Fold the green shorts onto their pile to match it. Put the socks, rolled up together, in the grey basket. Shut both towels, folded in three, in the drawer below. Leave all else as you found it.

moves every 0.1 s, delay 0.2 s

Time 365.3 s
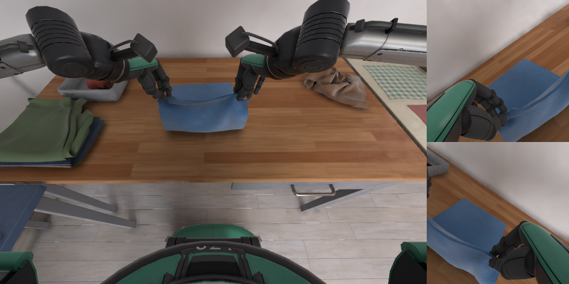C557 R516568332480598503485494599000t517542624i523553626m505550624r487547622l473549609e611522277 L467571332519598504486507401000t518456622i525441626m504444625r487449622l473447609e379528262 E500549

R500503497 Lt502473486i497521492
R500501499 Lm500508497
hold
Lt502472485m501509496r500501500l500501500
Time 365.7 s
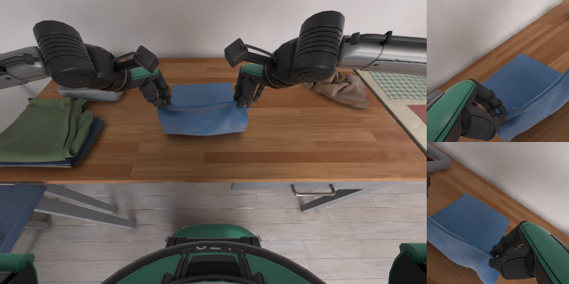C557 R516571329481598501485496599000t517542624i523553626m505550624r487547622l473549609e611523276 L467574329519598501486504401000t517457623i523442626m504444624r487449622l473447609e379529262 E500549

Lt502471485i496521491
hold
hold
L500500499
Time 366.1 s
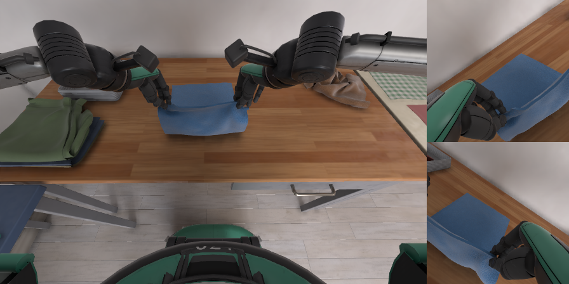C557 R516571329481598501485497599000t517542624i523553626m505550624r487547622l473549609e611523276 L467574329519598501486504401000t516457623i521442626m504445625r487450622l473447609e379529262 E500549

hold
R499500500
hold
hold
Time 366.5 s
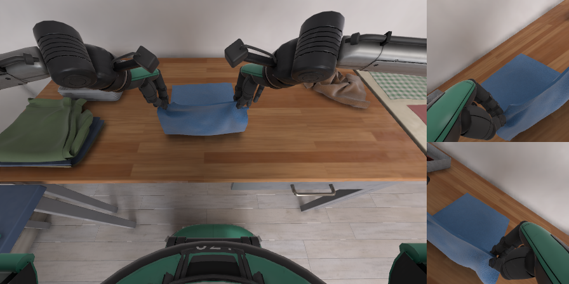C557 R516571329481598501485496599000t517542624i523553626m505550624r487547622l473549609e611523276 L467574329519598501486504401000t517457623i516442626m504444625r487450622l473448609e379529262 E500549

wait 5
R500502500499500500500 L500503500499499500500
R500505500497499500500 L500507499497498500500
R500508501495498500500 L500512499495497500500
R500510503494498500500 L500515499494497499500
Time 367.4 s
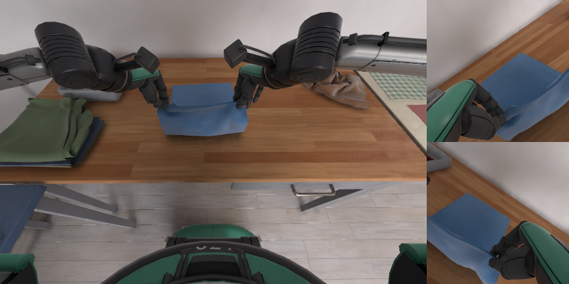C557 R516572329481598498485499599000t517542624i523553626m505550624r487547622l473549609e611523277 L467576328519598499487502401000t517457623i516442626m504444625r487450622l473448609e379529262 E500549

R500512504493497500500 L500517500493496499500
R500514506492497500500 L500517500492496500500
R500513508492499499500e493499508 L500514503492496500500e506499510
R499511511493501499500 L500511506493496500500
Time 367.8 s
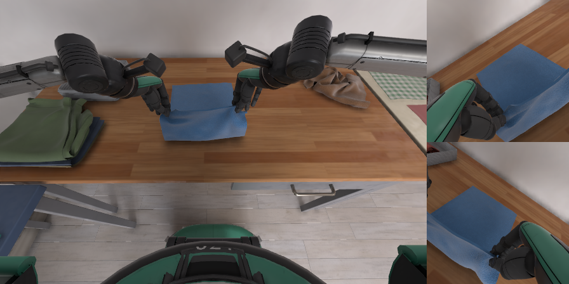C557 R516576330481598489481507598000t517543624i523553627m505550624r487547622l473549609e610524278 L467582328520598492492493401000t517457623i516442626m504444625r487450622l473448609e380531264 E500549

R499510515494503499500 L499509510494497500500
R499511518494504499500 L499509513493497500500
R499509520494503499500 L499508516493497500500
R499509521494503499500 L499508517494496501500
